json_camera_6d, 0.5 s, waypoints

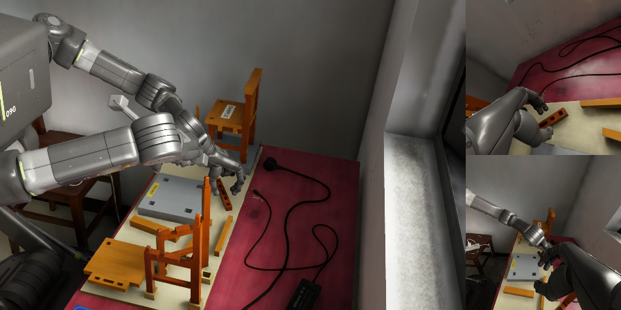R -139 13 982, -35 53 77, 58 -53 62, 27, tips 15 26 124, 24 67 125, 6 68 126, -10 40 66, -21 39 60. L -20 93 1270, -5 83 56, -96 12 -26, 31, tips 14 -24 124, 23 -70 125, 7 -69 125, -10 -40 66, -21 -39 60. Base. Camera 841, 5 -82 -57
{"right": {"position": [-0.139, 0.013, 0.982], "rotation": [-0.737, -0.664, 0.124, 0.580, -0.528, 0.621], "gripper": 0.027, "thumb": [0.015, 0.026, 0.124], "index": [0.024, 0.067, 0.125], "middle": [0.006, 0.068, 0.126], "ring": [-0.010, 0.040, 0.066], "little": [-0.021, 0.039, 0.060]}, "left": {"position": [-0.020, 0.093, 1.270], "rotation": [0.278, 0.552, -0.786, -0.959, 0.117, -0.257], "gripper": 0.031, "thumb": [0.014, -0.024, 0.124], "index": [0.023, -0.070, 0.125], "middle": [0.007, -0.069, 0.125], "ring": [-0.010, -0.040, 0.066], "little": [-0.021, -0.039, 0.060]}, "base": [0.000, 0.000, 0.000]}

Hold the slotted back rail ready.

{"right": {"position": [-0.139, 0.013, 0.982], "rotation": [-0.737, -0.664, 0.125, 0.580, -0.527, 0.621], "gripper": 0.027, "thumb": [0.015, 0.026, 0.124], "index": [0.023, 0.068, 0.125], "middle": [0.006, 0.068, 0.126], "ring": [-0.010, 0.040, 0.066], "little": [-0.021, 0.039, 0.059]}, "left": {"position": [-0.020, 0.112, 1.283], "rotation": [0.277, 0.557, -0.783, -0.959, 0.112, -0.260], "gripper": 0.031, "thumb": [0.015, -0.023, 0.124], "index": [0.023, -0.070, 0.125], "middle": [0.007, -0.070, 0.125], "ring": [-0.010, -0.041, 0.066], "little": [-0.021, -0.039, 0.060]}, "base": [0.000, 0.000, 0.000]}
